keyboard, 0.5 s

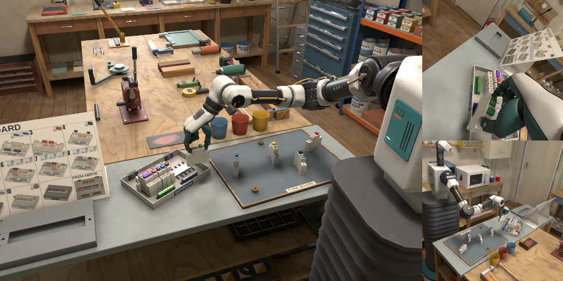R -52 653 991, 0 100 -1, -94 0 -35, 26, tips 15 18 124, 15 73 125, 7 45 63, -10 42 56, -22 41 51. Base. Camera 812, 0 53 85, 100 1 0

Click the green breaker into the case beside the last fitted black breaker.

> a55 f1 w23 e34 x16
